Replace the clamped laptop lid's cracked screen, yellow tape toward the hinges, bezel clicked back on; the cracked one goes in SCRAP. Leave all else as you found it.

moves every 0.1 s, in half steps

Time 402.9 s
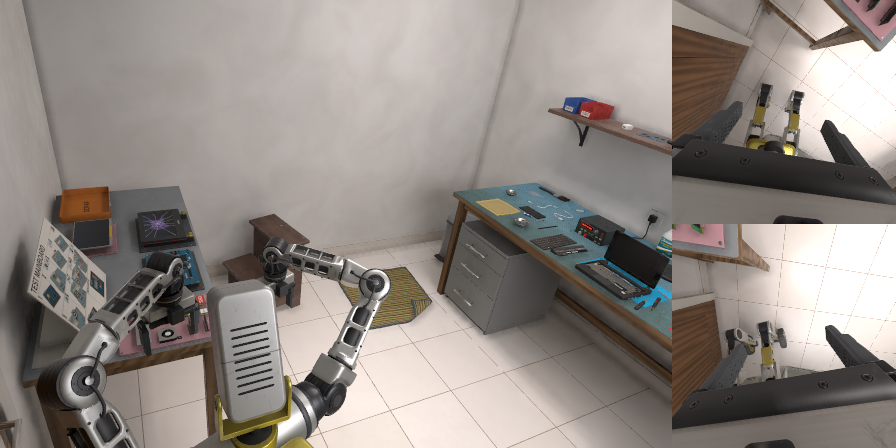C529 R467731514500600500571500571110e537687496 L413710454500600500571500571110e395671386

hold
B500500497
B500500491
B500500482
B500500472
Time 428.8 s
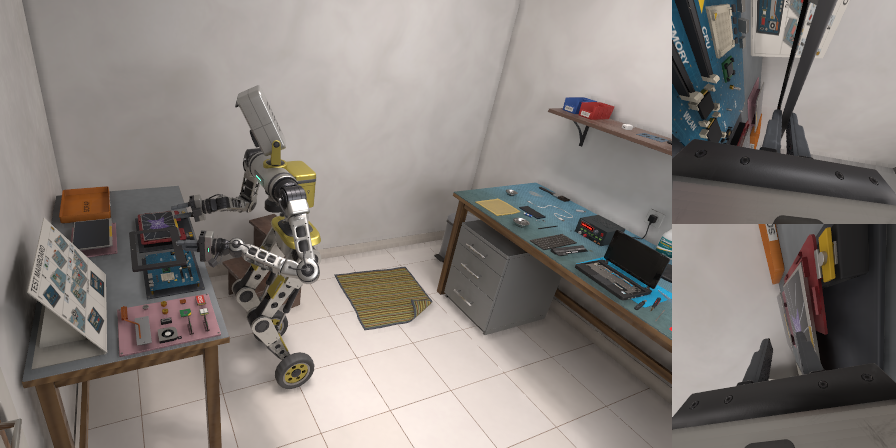C529 R336751691404518477517598508034e403770769 L366740610400500493500400500009e491750600

R550516464501510502500
R542512470501508502500
R525508480
R511504491500502500500
hold
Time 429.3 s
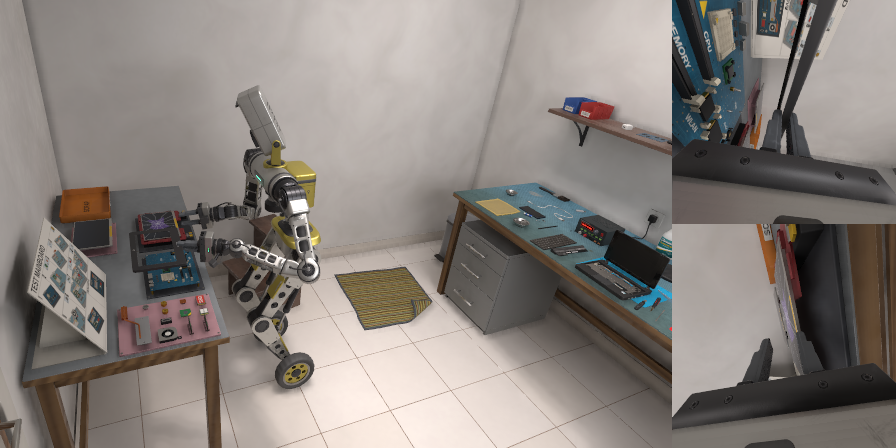C529 R345754685403517483516598507034e411773759 L366740610400500493500400500009e491750600

hold
hold
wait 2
R490512500
R480524500
R473522498502500499500
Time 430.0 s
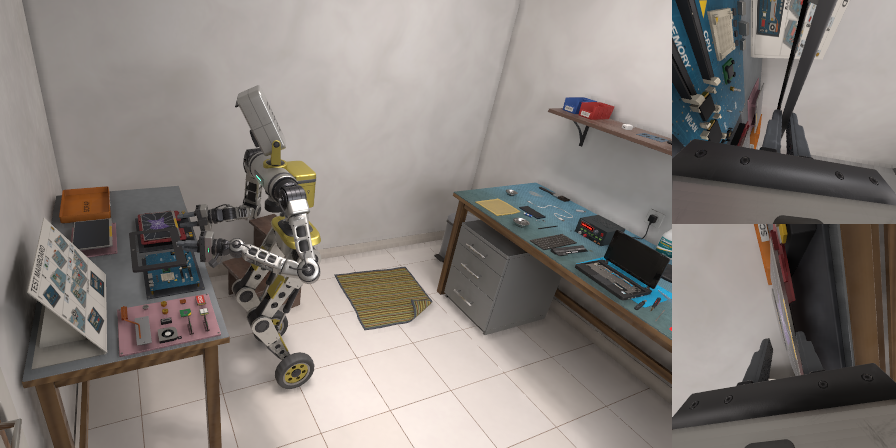C529 R342757685403517483516598507034e410773760 L366740610400500493500400500009e491750600

R472514496
R469506496
R472502496e478498497
R483500498
hold
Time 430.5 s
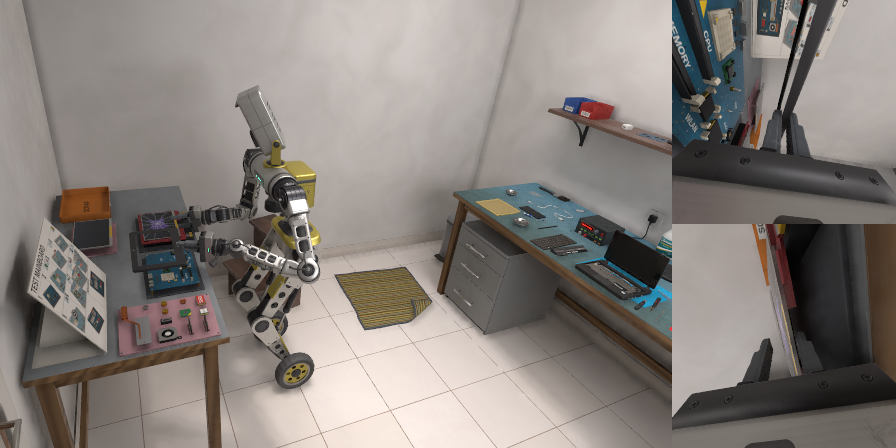C529 R336758684403518483517598508034e406772759 L366740610400500493500400500009e491750600

hold
R500500500500500500466
hold
hold
hold
hold
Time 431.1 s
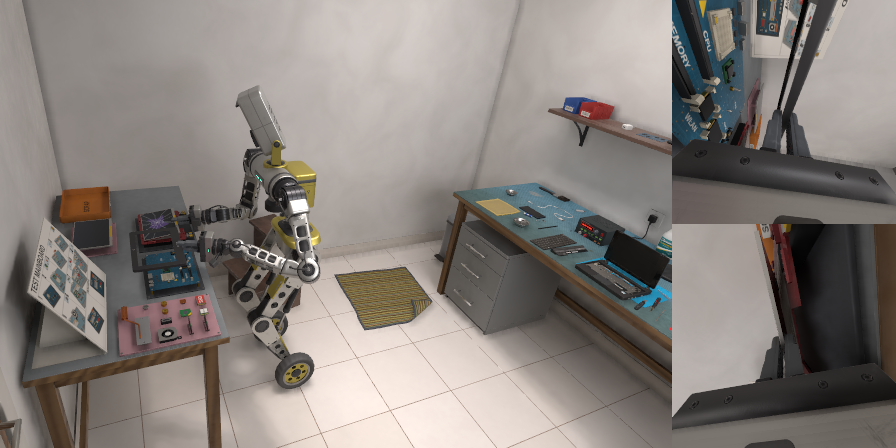C529 R336757684403515483514599507005e405772759 L366740610400500493500400500009e491750600

hold
R499492498
R496472498
R492446499
R481432502e470496475
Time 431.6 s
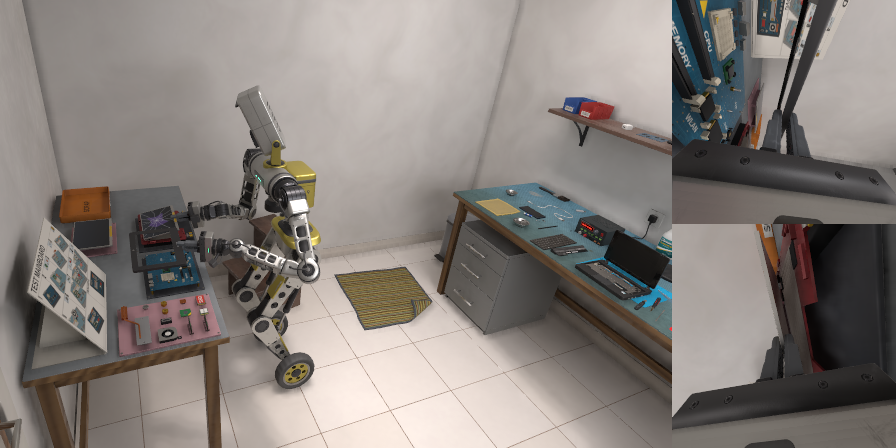C529 R335751683403519483518598508005e404772756 L366740610400500493500400500009e491751600

R458440515498500504500e458492492
R434460526498500507500e453488514
R416478535498500507500e452484529
R408488541498500504500e455480537
R405492543498500504500e457476539
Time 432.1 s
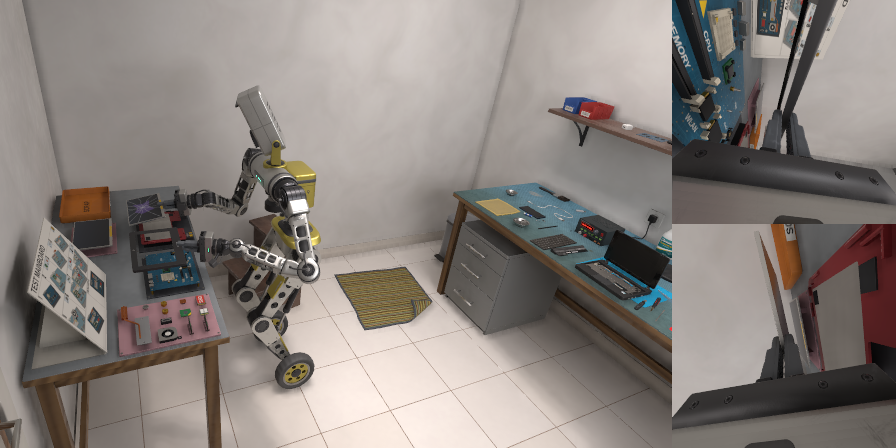C529 R317742690403516483515599507005e392769759 L366740610400500493500400500009e491750600

R403494542496500505500e458476537
R405494540498500507500e460476533
R406494542e462474529
R406494542498500504500e464472525
R405494543496500505500e463472521
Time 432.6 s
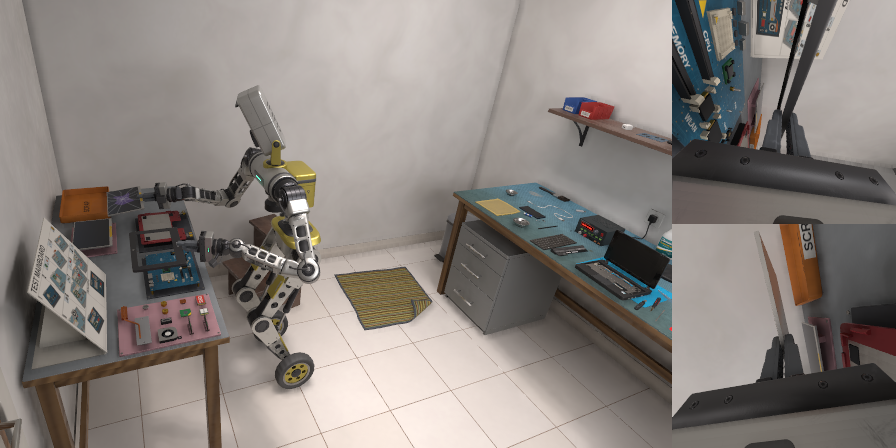C529 R291740701402512482511599505005e381762767 L366740610400500493500400500009e491750600

R405494543
R406494542499500506500
R411494538
R420496534498500504500e467472503
R438496528
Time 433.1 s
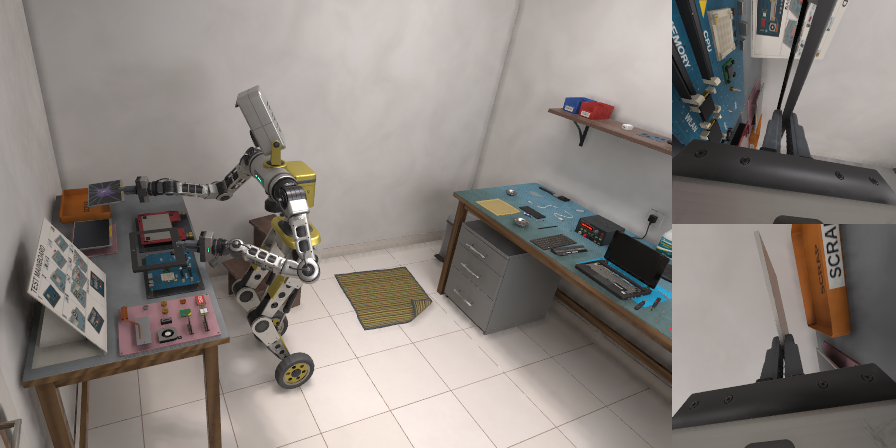C529 R267739712402508482508600503005e371754769 L366740610400500493500400500009e491750600

R455498520500500503500
R476500511
hold
R500500500
hold
hold
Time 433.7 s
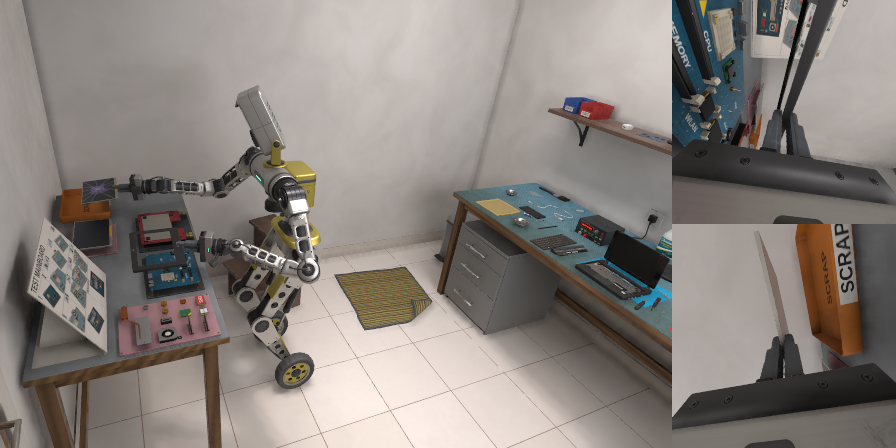C529 R261739715402507482507600503005e369752769 L366740610400500493500400500009e491750600

hold
R484504505502500499500
R465512510502500496500
R442518517504500492500
R430522521504498489500
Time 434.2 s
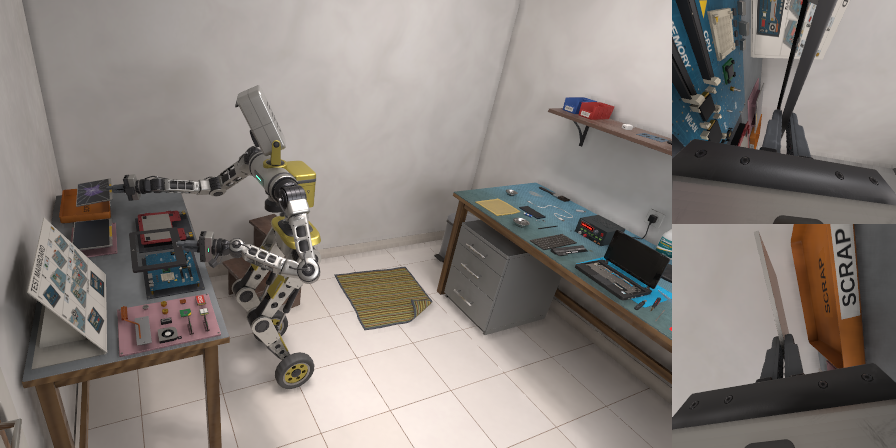C529 R251742717402512482512599506005e365749767 L366740610400500493500400500009e491750600

R418524525506500488500
R414530526507500487500
R427542521506500485500
R451550515506500485500
R475552507507500487500
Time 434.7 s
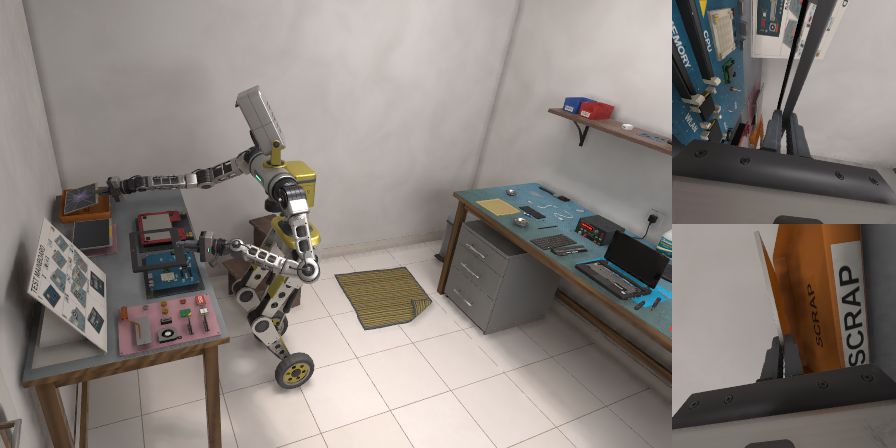C529 R233753722405527483525596512005e353737759 L366740610400500493500400500009e491750600

R490546500506500488518
R498528497
R500510500
hold
R500502500
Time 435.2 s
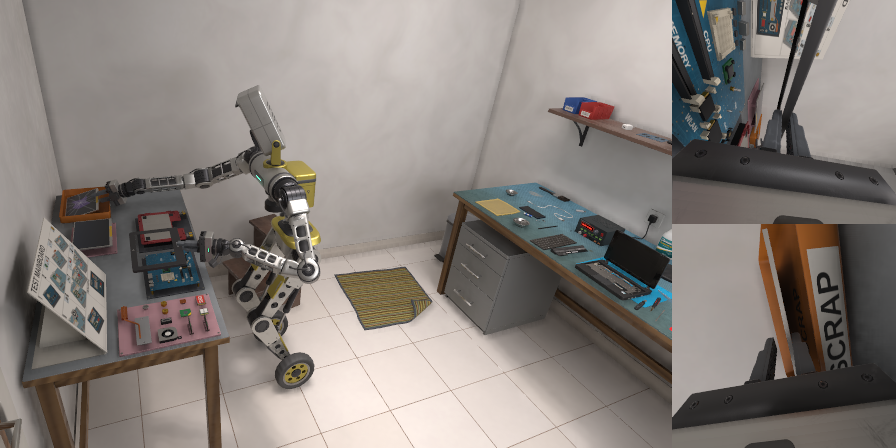C529 R233758722406531483529595514023e352735756 L366740610400500493500400500009e491750600

hold
hold
hold
R503502500506500488503
R507506502510500477500e484468512
R509504505513500475500
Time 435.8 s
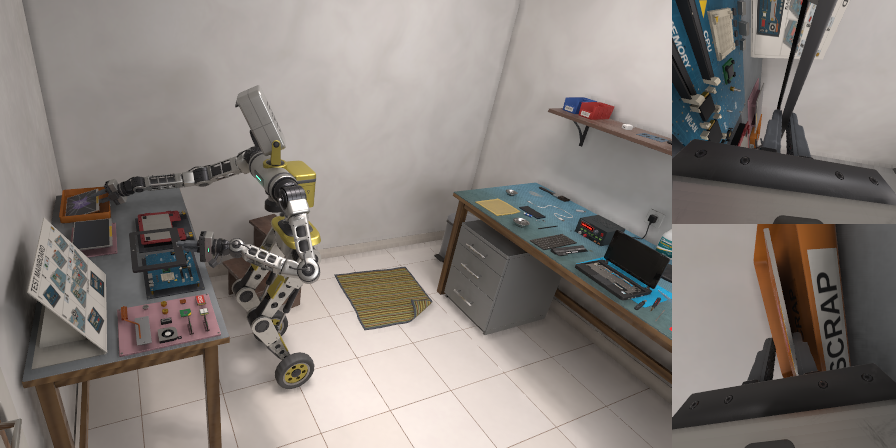C529 R233758722409539485536592517026e350732757 L366740610400500493500400500009e491751600

R512504506513500475500
R525492506509500478500
R539480505505500486504
R553470500502500493500
R560466486500498497500
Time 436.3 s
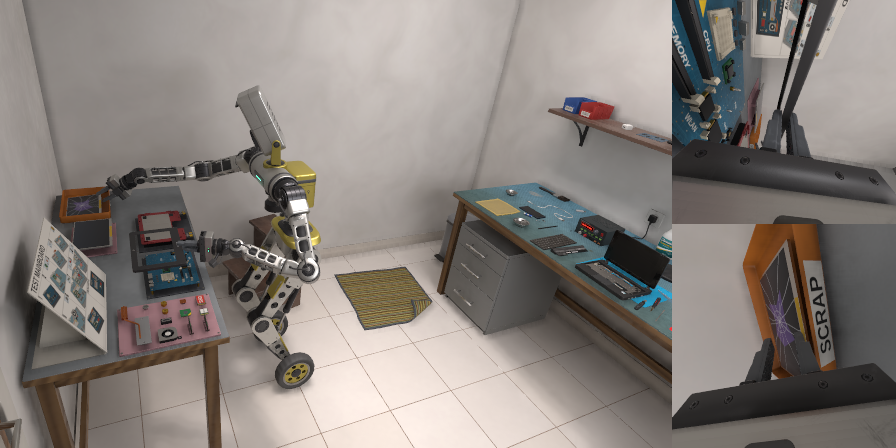C529 R242755723416553488550583523030e351729765 L366740610400500493500400500009e491750600

R560476456497494500500e513508533
R558488428494492499500e509510508
R556496412493490498500e504514489
R555498407492490499500e504520479
R555500407493490500500e502520473
